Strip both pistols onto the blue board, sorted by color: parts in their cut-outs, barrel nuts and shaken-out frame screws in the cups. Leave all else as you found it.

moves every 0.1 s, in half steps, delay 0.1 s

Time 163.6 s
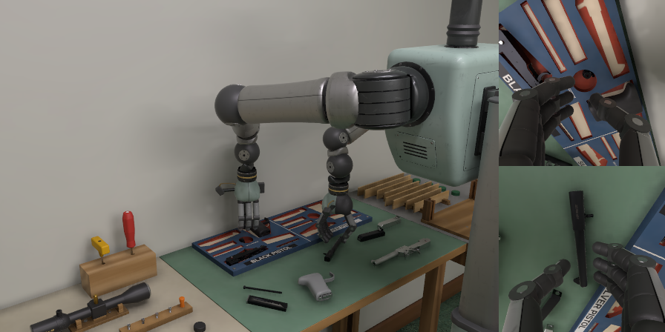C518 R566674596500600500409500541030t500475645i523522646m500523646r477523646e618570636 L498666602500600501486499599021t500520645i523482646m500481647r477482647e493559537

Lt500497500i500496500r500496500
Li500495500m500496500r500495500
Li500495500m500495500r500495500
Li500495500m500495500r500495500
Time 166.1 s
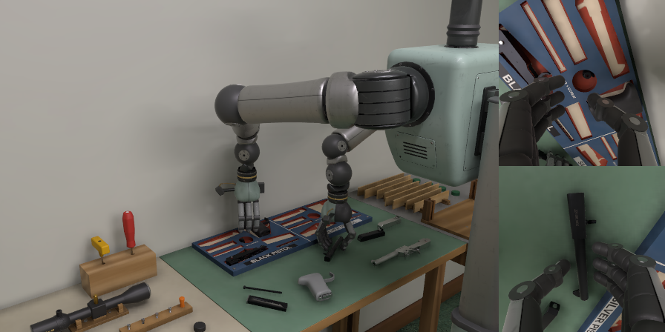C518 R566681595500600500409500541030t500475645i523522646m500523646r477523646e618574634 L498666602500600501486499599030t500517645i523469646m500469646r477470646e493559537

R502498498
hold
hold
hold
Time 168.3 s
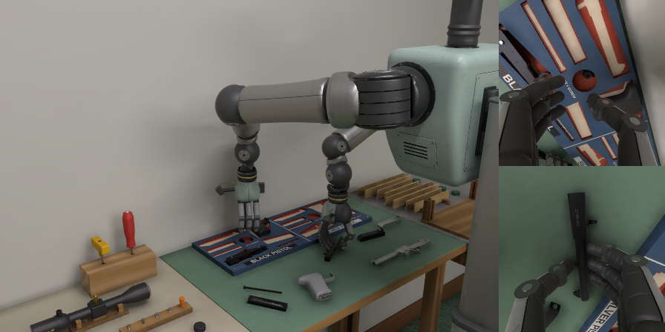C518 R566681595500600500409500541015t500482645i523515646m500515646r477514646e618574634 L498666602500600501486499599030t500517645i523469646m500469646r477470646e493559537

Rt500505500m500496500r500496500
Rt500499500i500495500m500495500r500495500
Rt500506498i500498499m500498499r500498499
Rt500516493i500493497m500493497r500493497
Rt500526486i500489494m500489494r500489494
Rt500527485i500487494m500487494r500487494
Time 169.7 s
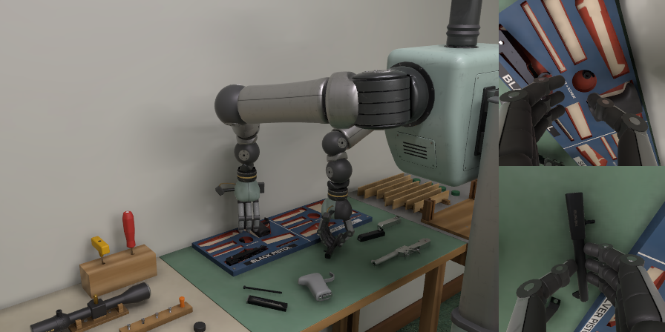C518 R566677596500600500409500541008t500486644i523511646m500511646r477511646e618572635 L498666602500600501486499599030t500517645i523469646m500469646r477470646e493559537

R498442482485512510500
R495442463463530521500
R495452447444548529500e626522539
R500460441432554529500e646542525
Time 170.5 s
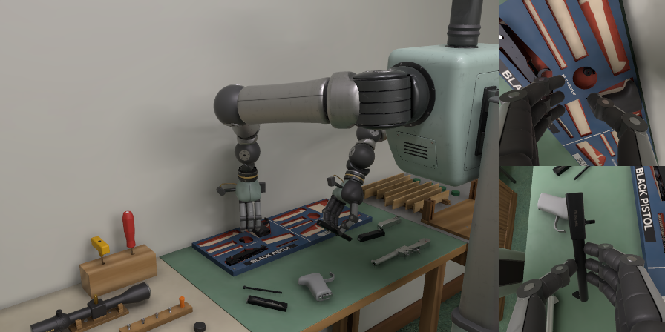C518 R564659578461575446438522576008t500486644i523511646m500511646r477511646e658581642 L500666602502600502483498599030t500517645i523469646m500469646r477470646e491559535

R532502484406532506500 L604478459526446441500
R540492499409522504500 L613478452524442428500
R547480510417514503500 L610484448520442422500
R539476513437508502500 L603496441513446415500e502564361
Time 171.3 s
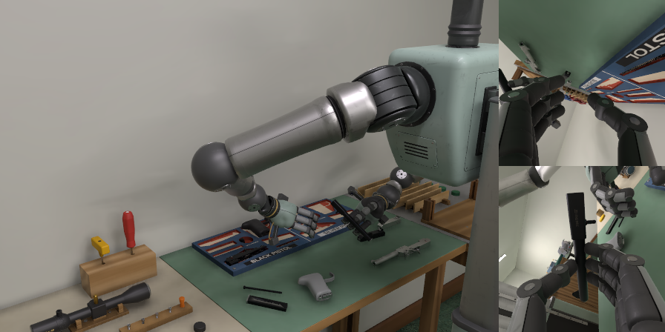C518 R575652577439500420455582535008t500486644i523512646m500511646r477511646e681598627 L542660582569554549429534562030t500517645i523469646m500469646r477470646e485581481

R502498498500498502500 L546484399493484402500
R502498498t500524488i500485494m500485493r500485493 L538492414495492419500
R500498498500500500500 L538500444496498439500
L552500489498500466500
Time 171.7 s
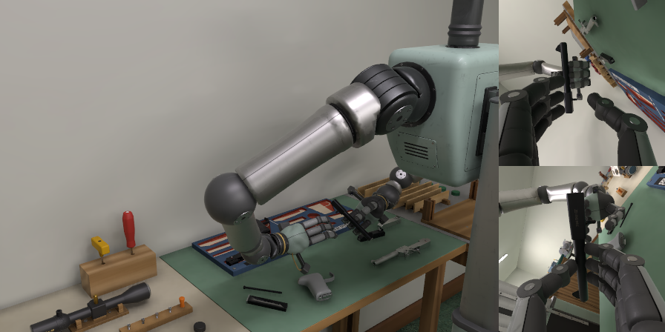C518 R575652576440500420454582534008t500486644i523512646m500511646r477511646e681598628 L552656563581505558459576550030t500517645i523469646m500469646r477470646e493590466

L561498524500500488500
L548496531
L532498520
hold
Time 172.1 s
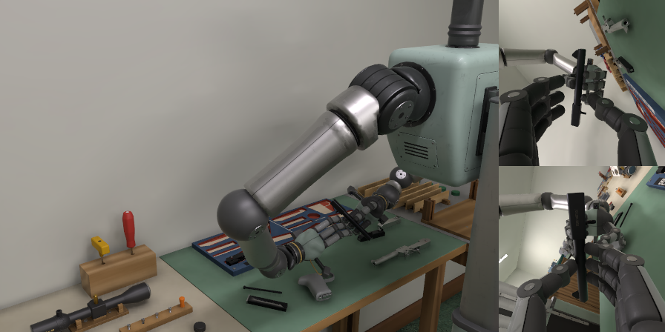C518 R575652577440500420454582534008t500486644i523512646m500511646r477511646e681598627 L563656565581493558472583549030t500517645i523469646m500469646r477470646e498598468

L504500499
hold
hold
L499494504502496498500
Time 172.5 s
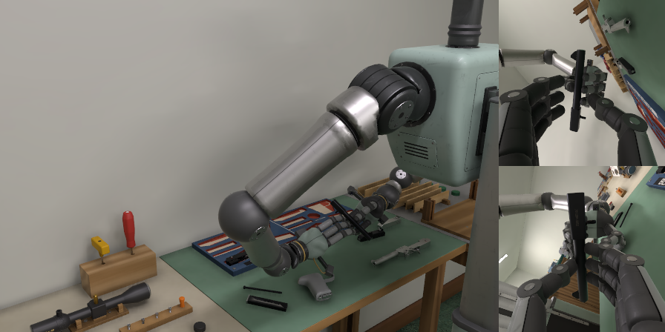C518 R575652577440500420454582534008t500486644i523512646m500511646r477511646e681598627 L564656566581493558472583549030t500517645i523469646m500469646r477470646e498599468

L496490512504492497500
L493482521507486493500
R502498498 L490474531509480489500
L496474534509480489500
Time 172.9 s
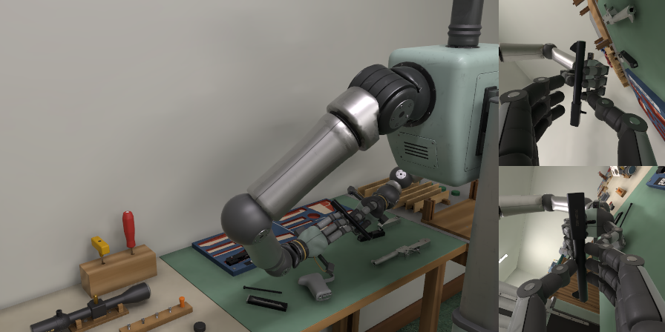C518 R575652577440500420454582534008t500486644i523512646m500511646r477511646e681598627 L563654569577489563471582550030t500517645i523469646m500469646r477470646e500601467

L502478533507484493500
L510484528503492496500
L519490523
L516494518
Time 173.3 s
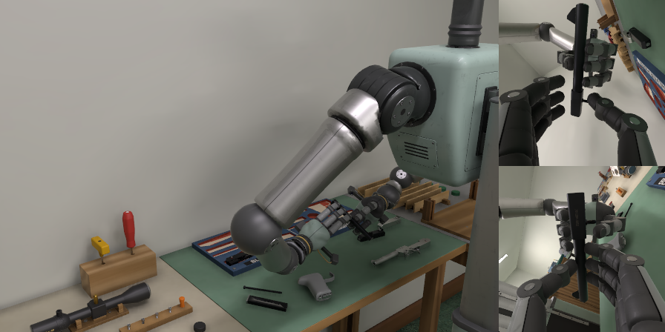C518 R575652577440500420454582534008t500486644i523512646m500511646r477511646e681598627 L563649576569482570471581550030t500517645i523469646m500469646r477470646e504605466

L511498509
L506498501
hold
hold
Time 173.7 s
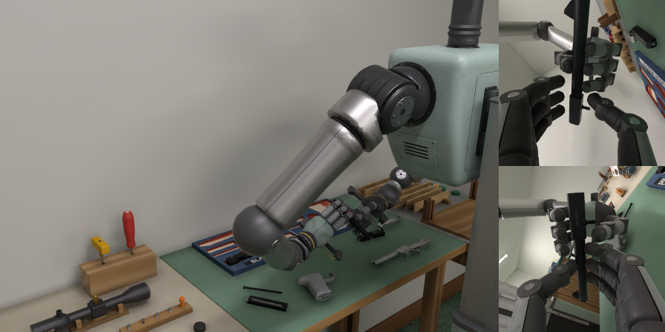C518 R575652577440500420454582534008t500486644i523512646m500511646r477511646e681598627 L565648579569482570471581550030t500517645i523469646m500469646r477470646e505606468

Rt500523489i500484493
Lt500489498i500508500m500508500r500508500
Lt500483494
hold
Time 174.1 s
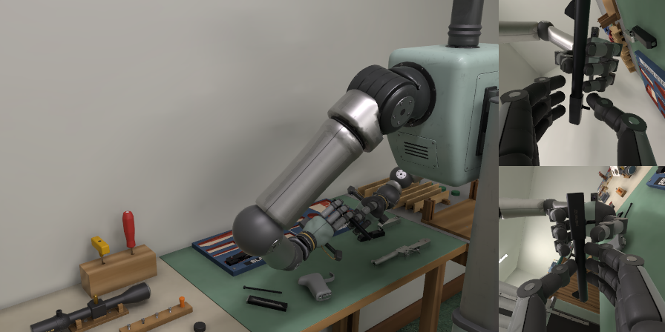C518 R575652577440500420454582534008t500486644i523511646m500511646r477511646e681598627 L565648579569482570471581550024t500513644i523472646m500471646r477472646e505606468

Lm500504500
Lt500485493m500504500r500504500
Lt500483492m500507500r500507500
Lm500509499r500510500
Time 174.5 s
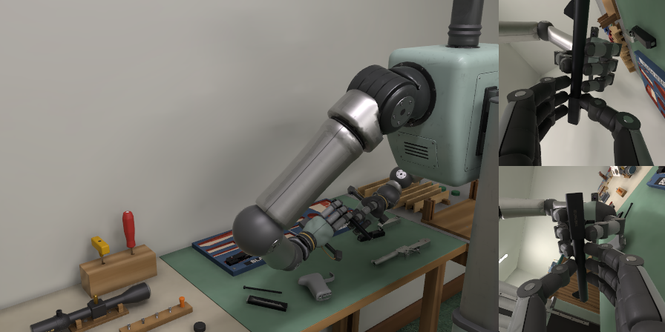C518 R575651576440500420454582534008t500485644i523511646m500511646r477511646e681598627 L565648579569482570470581550013t500505642i523477646m500474647r477474647e505606468

Li500501500m500513498r500512499
Li500502500m500515496r500515497
Li500503500m500516496r500515496
hold
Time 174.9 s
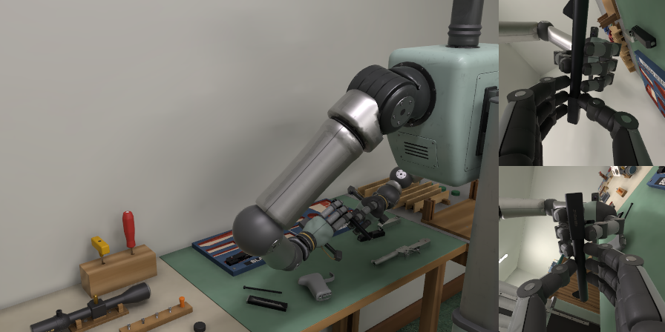C518 R575651576440500420454582534008t500485644i523511646m500511646r477511646e681598627 L565648579569482570470581550012t500504642i523476647m500475648r477475649e505606468

hold
R500500498t500513495i500493497m500492497r500493497
Rt500501500i500499500m500500501r500500501
Rt500499500i500501500m500501500r500501500e501510492
hold
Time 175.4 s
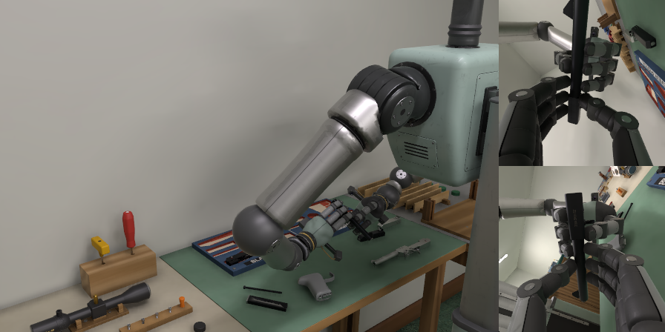C518 R575652577440500420454582534009t500484645i523511646m500511646r477511646e681598627 L565648579569482570470581550012t500504643i523477647m500475648r477475648e505606468

R502498500t500500499i500501499m500501499r500501499
R504498503t500500499i500501500m500502500r500502500
R507500507t500496499i500505500m500505500r500506500
R511500511t500491499i500510500m500510500r500510500
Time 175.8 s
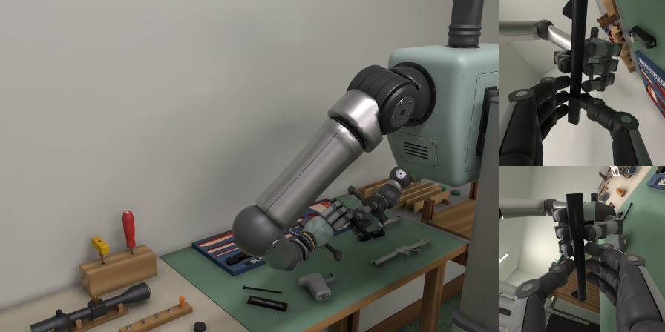C518 R576652577440500420454582534013t500482645i523512646m500513646r477513646e682599626 L565648579569482570470581550012t500504643i523477647m500475648r477475648e505606468

R519498521t500486500i500513500m500513500r500513500
R525498527t500489500i500512500m500512500r500511500
R521498525t500494501
R514498516
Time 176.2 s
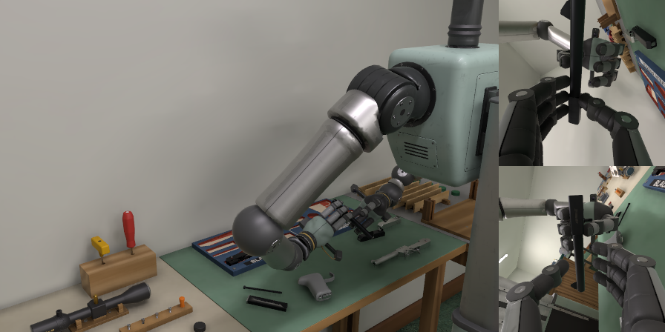C518 R578652581440500420454582535031t500474644i523522646m500522646r477522646e684597627 L565648579569482570471581550012t500504643i523477647m500475648r477476648e505606468

R505498505
hold
hold
hold
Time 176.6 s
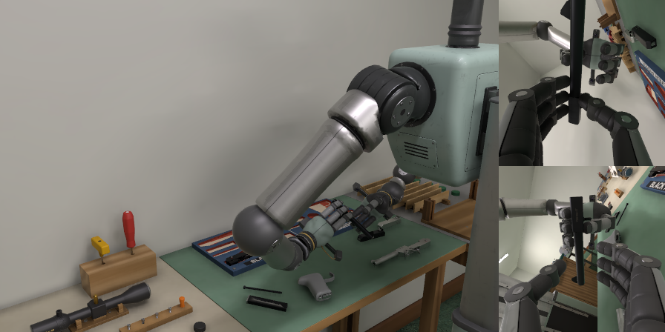C518 R581652584440500420454582535041t500470645i523528646m500528646r477527646e684596628 L565648579569482570471581550012t500504643i523477647m500475648r477476648e505606468

R500502498511500506500t500498500i500503500m500502500r500503500
R496506497524498515500t500495500i500506500m500506500r500506500
R492514499547496528500t500491500i500509500m500509500r500509500
R488520498565492539500t500491500i500509500m500509500r500510500
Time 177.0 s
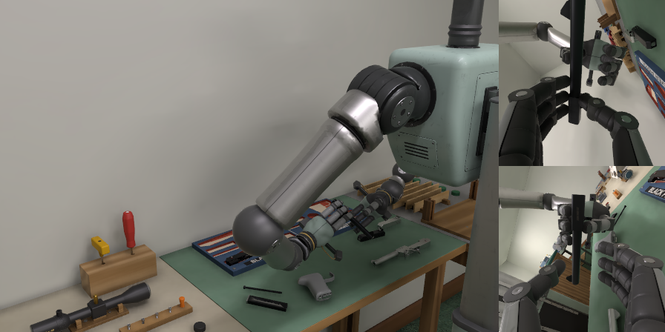C518 R580653584440506420447573544045t500468645i523531646m500531646r477531646e684595629 L565648579569482570471581550012t500504643i523477647m500475648r477476648e505606468

R488522500577486546500t500493500
R492522503579480547500
R495520507581474547500
R496518512579468545500e482462526
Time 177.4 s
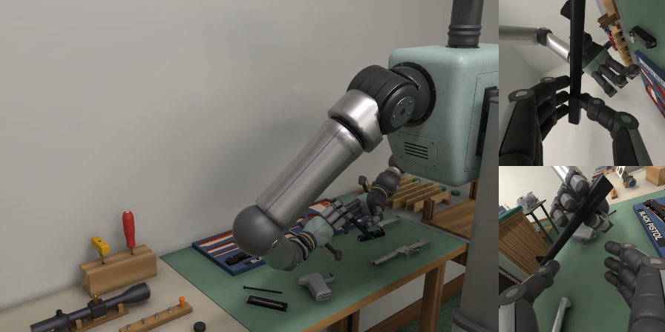C518 R578659584443531424425518563060t500460645i523538646m500538646r477539646e682589633 L565648579569482570471581550012t500504643i523477647m500475648r477476648e505606468

R498514516577462542500e478460527
R500510518573458540500e479462523
R503502521573452540500e479460523
R505494523570448535500 L500500500498498500500
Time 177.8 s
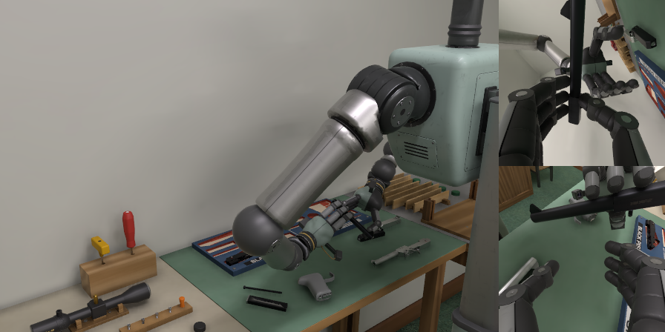C518 R577662589450555433414462533061t500460645i523538646m500538646r477539646e678581639 L565648579569482570471581550012t500504643i523477647m500475648r477476648e505606468

R509490527570442531500 L491506511488498498500
R510490530567438529500 L476516527472498496500e486490512
R512494532563434524500 L451530552444494495500
R511498536560430522500 L426538573418486493500
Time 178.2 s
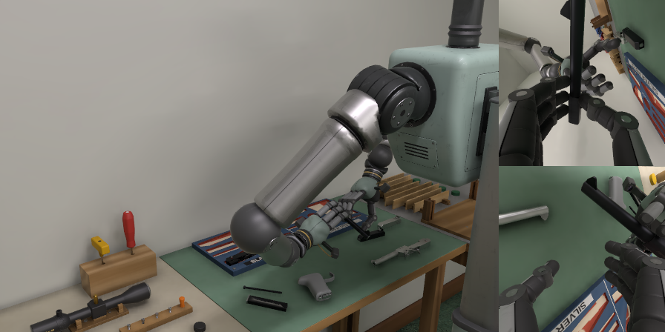C518 R579661595461576448426441469061t500460645i523538646m500538646r477539646e674572643 L562652583568492573471589536012t500504643i523477647m500475648r477476648e504606469

R513502536556426517500 L408532573409476490500
R517504539555424513500e452460514 L397524561409468490500
R519498541553420509500e448456513 L385516549411458490500
R519492541548418504500e448454511 L376512538414452493500
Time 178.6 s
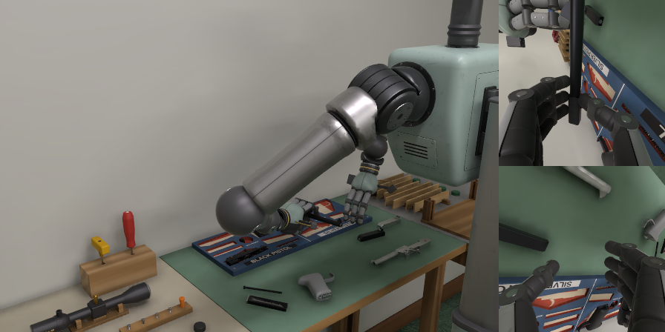C518 R583662604475591466467459415061t500460645i523538646m500538646r477539646e666564646 L540660599554539575478592468012t500504643i523477647m500475648r477476648e497599475

R521484541544416500500 L366510525418442495500
R521474543541416495500 L363504514424436498500
R520468545538416491500 L359506502429430501500
R519468541532422488500 L364508494439430506500e486466591
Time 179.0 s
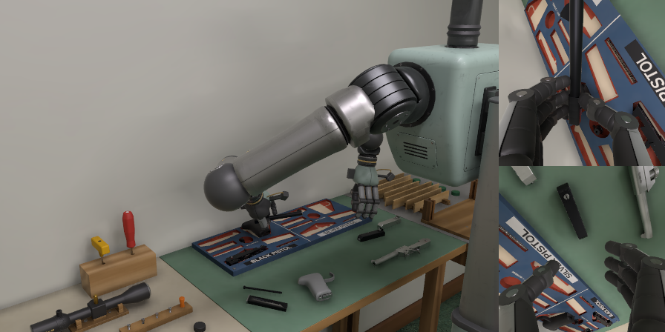C518 R587659615490599487527490404061t500460645i523538646m500538646r477539646e656554648 L510663603525579556507557418012t500504643i523477647m500475648r477476648e490591487

R516474528522440489500 L361514486444426513500e493468598
R512484516513464492500 L369522481452426516500e505476600
R507492507506484497500 L397532482464440515500
L425540484476458515500
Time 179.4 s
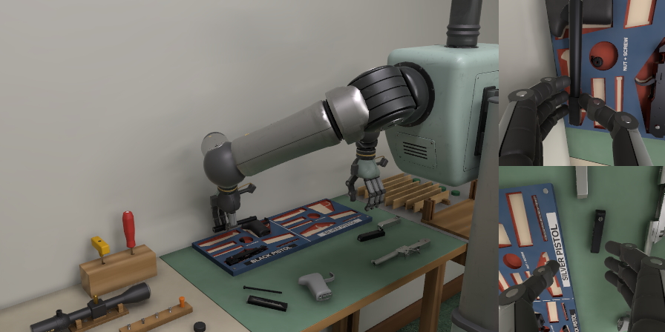C518 R590655621500600499560500420061t500460645i523538646m500538646r477539646e648546648 L482667600497595530545528415012t500504643i523477647m500475648r477476648e488585506

L465538489489478509500
L493528495
L503516496
hold
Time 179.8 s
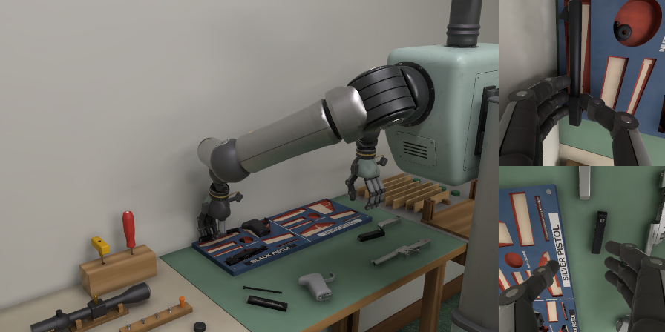C518 R590654621500600500562500421061t500460645i523538646m500538646r477539646e648546648 L472675599486597517560522423012t500504643i523477647m500475648r477477648e491586514

L502498498500500500500
L502498498
L502498498500502500500
L500500498500508500500
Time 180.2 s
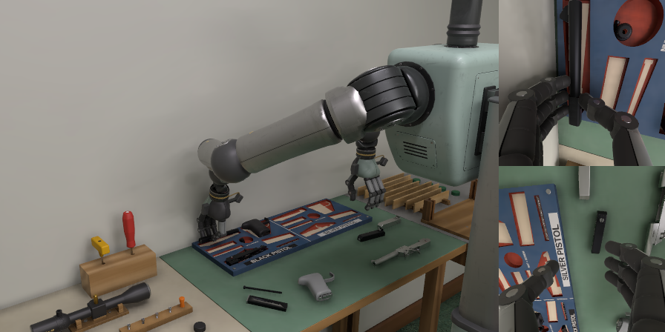C518 R590654621500600500562500421061t500460645i523538646m500538646r477539646e648546648 L472675598486597517560522423012t500504643i523477647m500475648r477477648e491586515

L498502498500512500500
L500504498500510500500
L500504498
L502502498
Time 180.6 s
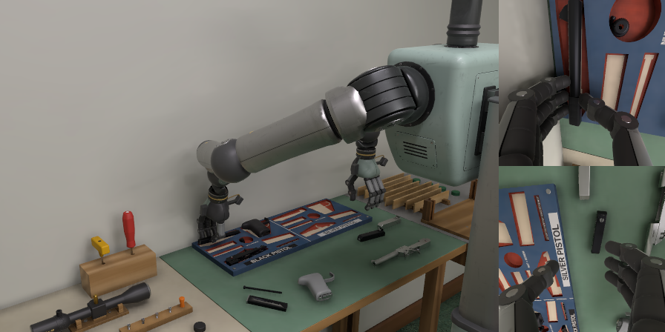C518 R590654621500600500562500421061t500460645i523538646m500538646r477539646e648546648 L471677598487598518555522419012t500504643i523476647m500475648r477477648e491586515

Li500501499m500504498r500501498
L504498499i500502498m500503497r500500497
L504498501i500503498r500499498
L504496501i500505498m500507497r500503497
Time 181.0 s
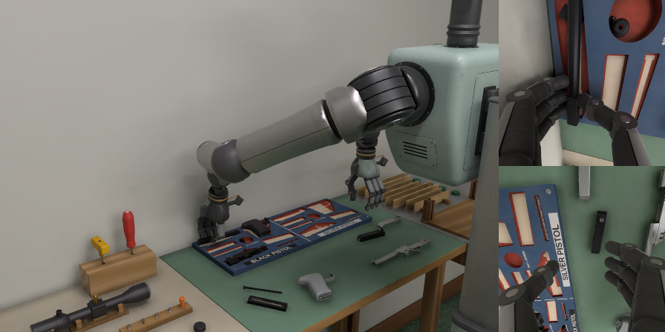C518 R590654621500600500562500421061t500460645i523538646m500538646r477539646e648546648 L471677599487598518555522419012t500502642i523475647m500472648r477472647e491586515

Li500508498m500514496r500510497
Li500511498m500516496r500515497
L502498498
hold
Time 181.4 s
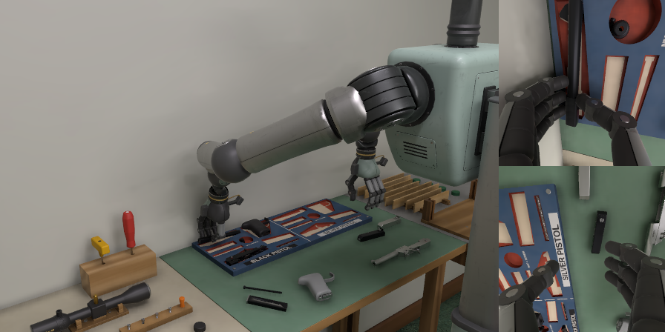C518 R590654621500600500562500421061t500460645i523538646m500538646r477539646e648546648 L472677599487598518555522419012t500502641i523475646m500472647r477473646e492586515

L506496497500496500500i500503500r500507500
L509496495500494500500t500486492i500504501m500512497r500509500
L507496495i500505501r500510500
L503498496500498502500i500507500m500513496r500512498
